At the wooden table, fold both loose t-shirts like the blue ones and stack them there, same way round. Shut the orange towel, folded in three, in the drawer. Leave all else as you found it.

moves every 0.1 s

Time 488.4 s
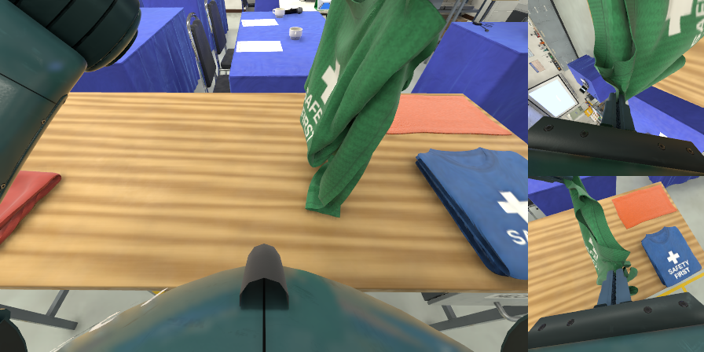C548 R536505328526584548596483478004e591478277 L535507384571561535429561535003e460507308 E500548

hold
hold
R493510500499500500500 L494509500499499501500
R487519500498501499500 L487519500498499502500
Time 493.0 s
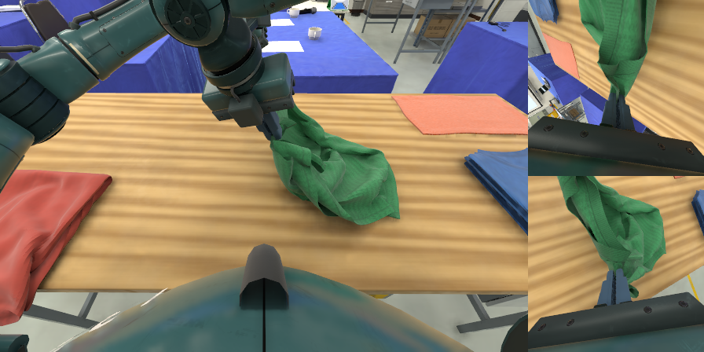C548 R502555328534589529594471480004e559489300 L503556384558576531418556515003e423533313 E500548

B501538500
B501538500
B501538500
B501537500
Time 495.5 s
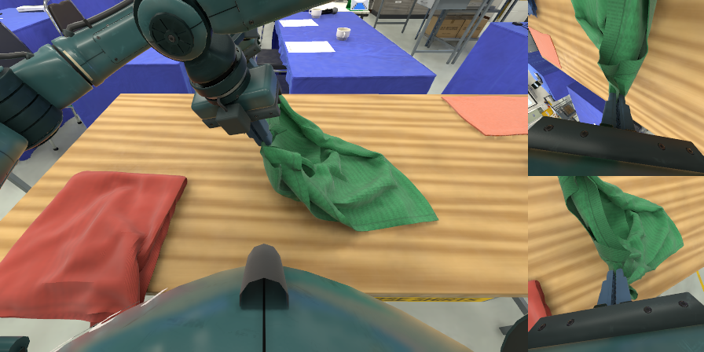C548 R497559328535589528593470480004e552491302 L497560384556577531417555513003e419535312 E500548

R478518500499500499500 L478519500498498502500
R480519499499500499500 L480519499498499502500
R481519499 L480520500499499503500
R481520500499501499500 L480521500499498503500
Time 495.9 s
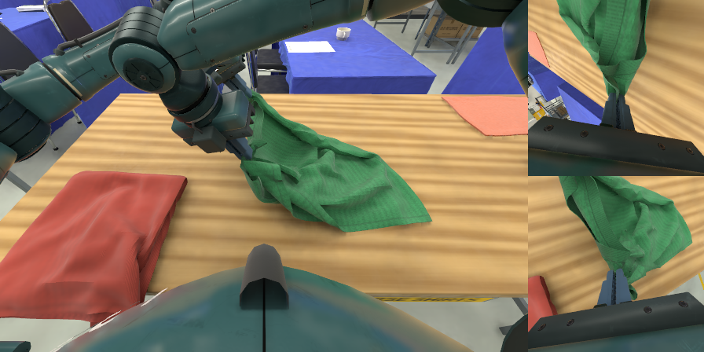C548 R488568328536589527593469480004e542497304 L488569384552580530415552510003e413539310 E500548

R482521500 L482520500498498502500
R483521500499500499500e479512500 L483521500498498502500
R484521500 L484522500498498502500
R485522499499500500500 L484523500498498502500e491504495
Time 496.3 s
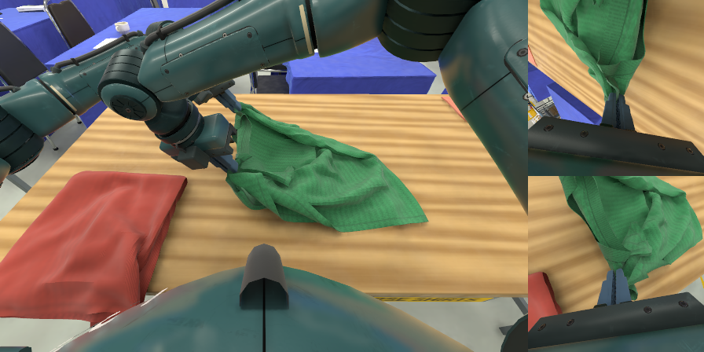C548 R481577327537589525592467480004e532503304 L481579383549582529413550506003e409543308 E500548

R486523500498500500500 L485523500499498503500e492506495
R486523500498500500500 L486523500499498503500e494508496
R486524500498500500500e488523504 L487525500498498502500e494508497
R487525499498500500500e489528505 L487526500498498502500
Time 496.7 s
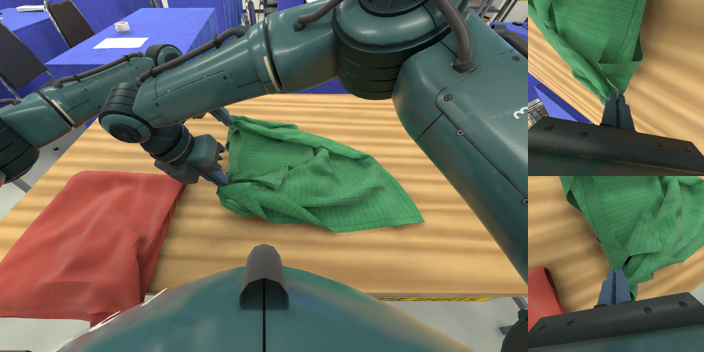C548 R475588327538590522592466481004e526512305 L475589383545584529412547502003e406545307 E500548

R488526499498500500500e492531505 L488526500499498502500
R489526500e492532504 L488527500499498502500
R490525500498500500500e496535504 L490525500498498502500
R495516500e498525503 L494516500
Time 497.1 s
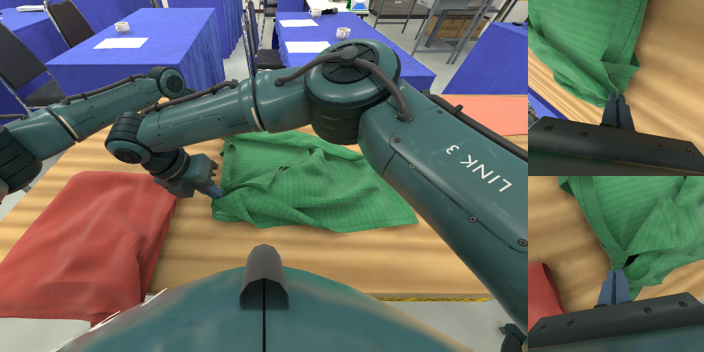C548 R470599327538591519592465482004e522527307 L470601383542586528410544499003e405550305 E500548

L499505500500500501500
hold
L500499500
hold
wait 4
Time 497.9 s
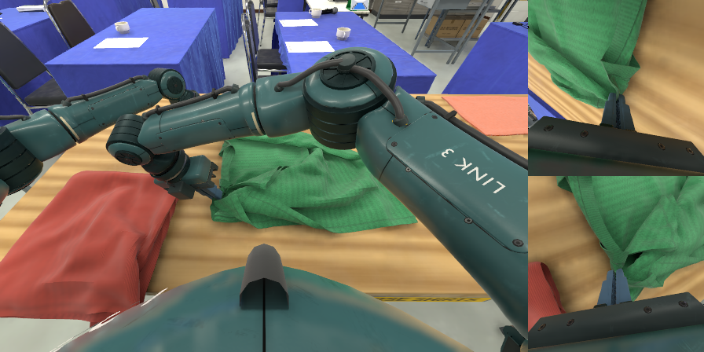C548 R470599327538591519592465482004e522529308 L470601383542586528410544499003e405550305 E500548

R499500500500500500510 L500499500500500500510
R499499500500500500512 L500499500500500500513
hold
R500499499500500500510 L500499500500500500508
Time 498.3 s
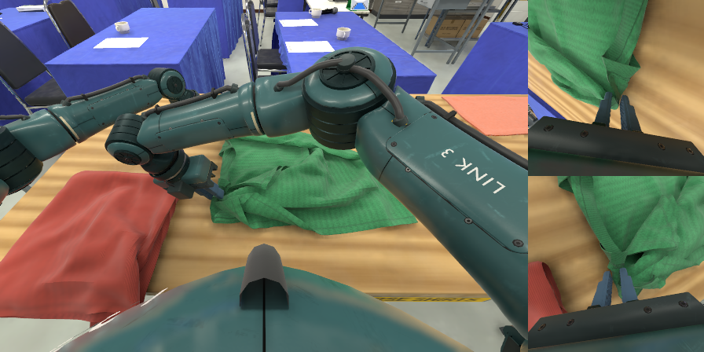C548 R470599327538591519592465482016e522529308 L470600383542586528410544499016e405550305 E500548

R500499500 L500498500
R500499500
R500499500
hold
hold
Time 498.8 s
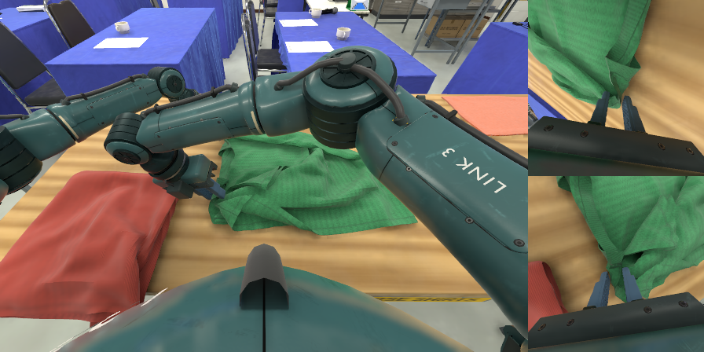C548 R470598327538591519592465482024e522528308 L470600383542586528410544499024e405550305 E500548

hold
hold
R495485499500498507503 L494486496500500500503
R491471498500496514506 L488472491500500500506
R493467498500496516500 L485467489
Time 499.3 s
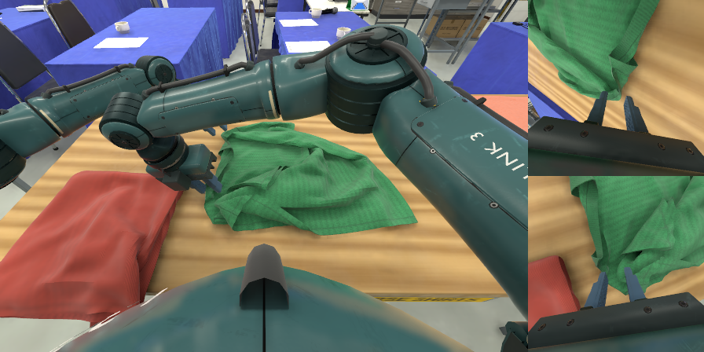C548 R468590327524595521597478486030e527524309 L467592381542586528410544499030e401547304 E500548

R496471498500496515500 L486472490499499500500
R502474498499495510500 L487476492497494500500
R508476497499494504503 L488479491495488501503
R515477496499493501500e521484501 L487481492495485501500
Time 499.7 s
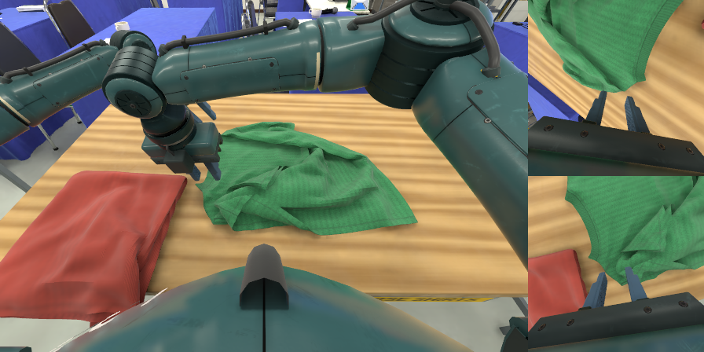C548 R470578325511597521599490494033e538518312 L461581377538588529411543486033e396542301 E500548

R521479495498492501500 L488482492494485501500
R528479495498492501500 L488482492494485501500
R533480495498492501503 L489483493494485501503e495486497
R537481495498493501500 L489484493494485501500e496485496
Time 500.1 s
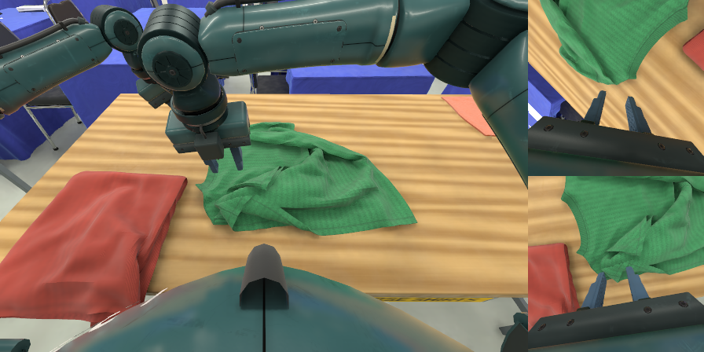C548 R481570323507598521600492505036e553513312 L456575374531590530416541465036e393537299 E500548

R540483495498493501500 L489485493494485501500
R542485494498492501500 L489487493494486501500
R543486494498492501503 L489487493495486501503
R542488494498493501500 L490488493495485501500
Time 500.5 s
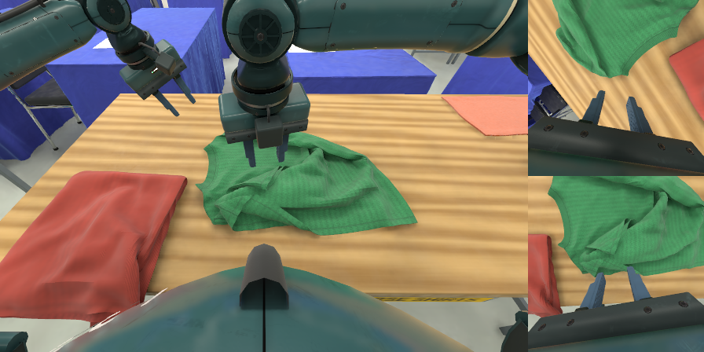C548 R501562321501598519598495519039e573511310 L451568371522593528427535441039e392532298 E500548

R540490495498493500500e542500487 L490489494494485501500
R538493495498492500500e539501485 L489491494495486501500
R536495495498492500500 L489492494496487501500
R535496496499492499500 L490493494497488500500
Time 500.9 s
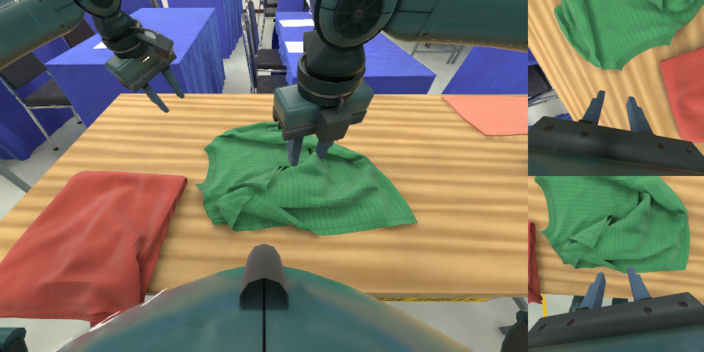C548 R518559319499598517595496530039e592512304 L446564368516595526441530425039e391529297 E500548

R535496496498492499500 L490493494498489500500
R535496495498493499500 L490492494498489500500
R535496495498493498500 L491492494498490500500
R536497496498492498500 L490493494498490500500
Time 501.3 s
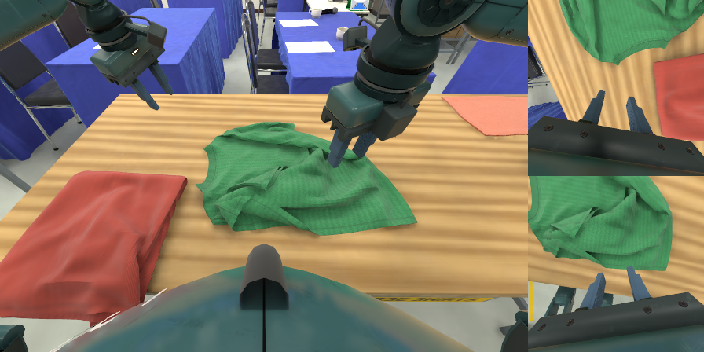C548 R533558317499599515591495542039e606516295 L442560365512596525454528416039e390528295 E500548

R536497496498492499500 L490493494498489500500
R536497496498492499500 L491493494498489500500
R536497496499492498500e526507472 L491494494498489501500
R537498496499492499500e523507470 L491495495498489501500
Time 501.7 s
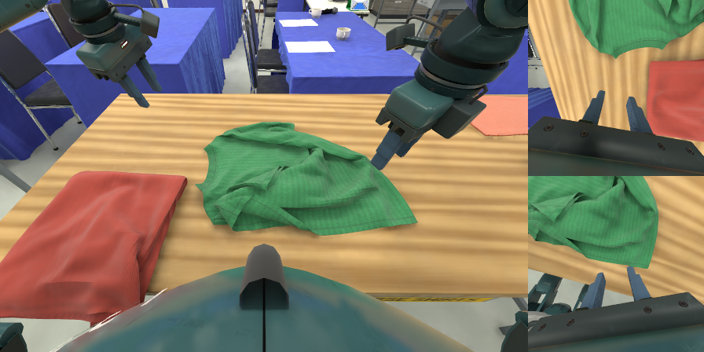C548 R550556316498599514585494553039e618520284 L438558363507597524469525408039e388526293 E500548

R537498495498492499500 L491495495498489500500
R538498496498493499500 L491495495498489500500
R537498497498493499500 L491496495498489500500
R538499496498492498500 L491497495498490500500
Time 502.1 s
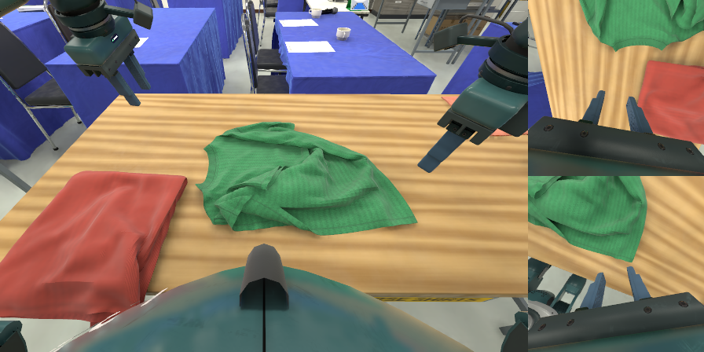C548 R564556314498599511579495561039e627525271 L434556361504597523483523404039e387525292 E500548

R538500496498492498500 L491498495498490500500
R539500497499492499500 L492498495498489500500
R537499497499493499500 L493499496499490500500
R522500498499496499500 L495500498499494500500
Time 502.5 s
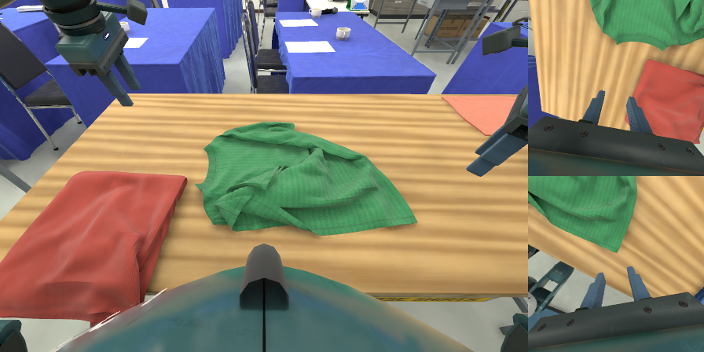C548 R583555313499600509571494571039e631529258 L430555359500598521500521402039e386525291 E500548

R507500499 L498500499
hold
hold
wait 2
R499500501
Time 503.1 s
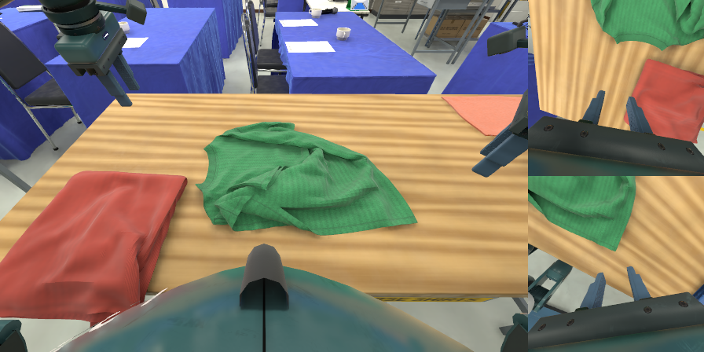C548 R583555313499600509570494571039e632530257 L430555359500598520500520402039e386525291 E500548

hold
hold
R500500501
hold
R500500500
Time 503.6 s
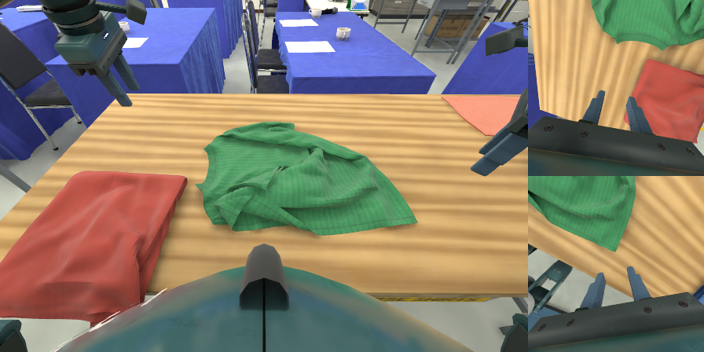C548 R583555313499600509570494571039e632530258 L430555359500598520500520402039e386525291 E500548

B499501500
B498503500
B495507500
B492511500
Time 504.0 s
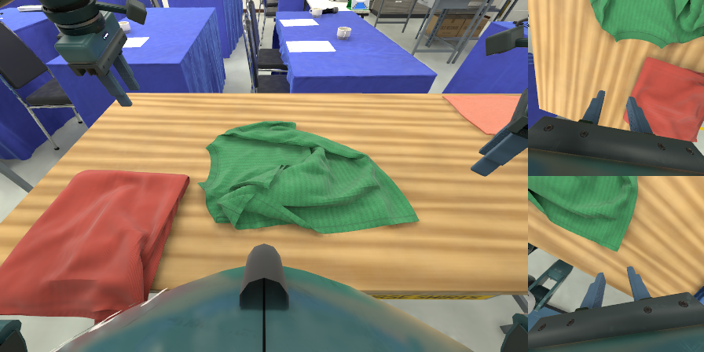C548 R583555313499600509570494571039e632530258 L430555359500598520500520402039e386525291 E500548

B489514500
B486517500
B484521500
B482524500
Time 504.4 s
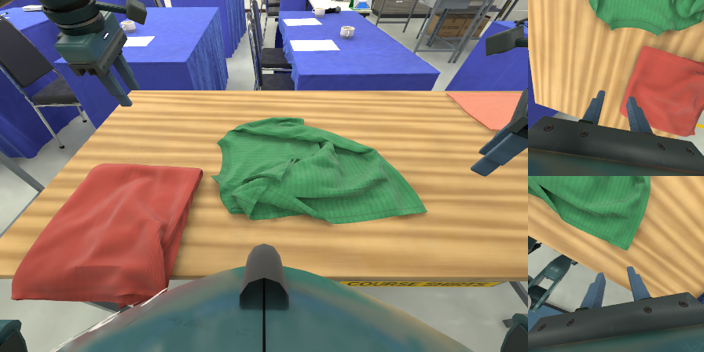C548 R583555313499600509570494571039e632530258 L430555359500598520500520402039e386525291 E500548

B480526500
B478528500
B476531500
B474533500
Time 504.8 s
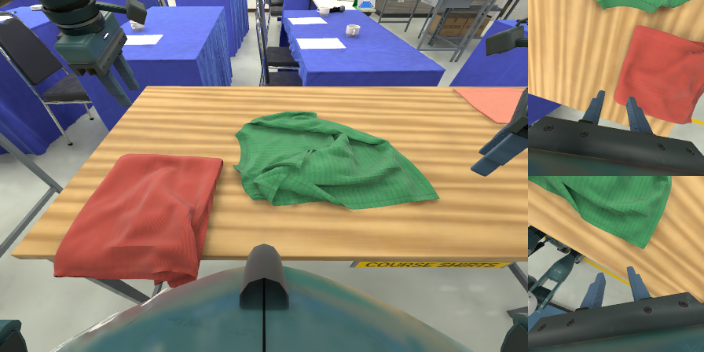C548 R583555313499600509570494571039e634530259 L430555359500598520500520402039e388525292 E500548

B473535501
B472536501
B471537500
B471538500
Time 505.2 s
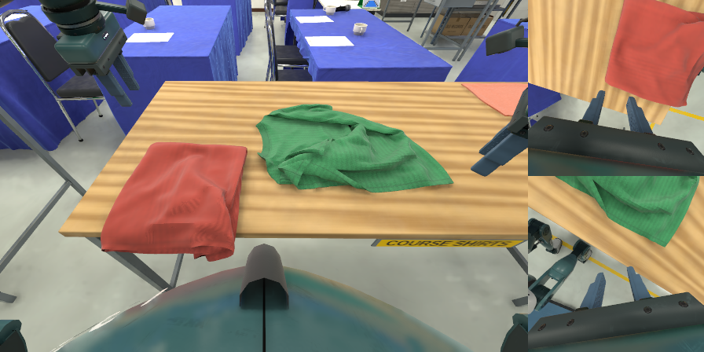C548 R583555313499600509570494571039e634530259 L430555359500598520500520402039e388525292 E500548

B470538500
B470538500
B470538500
B471538500
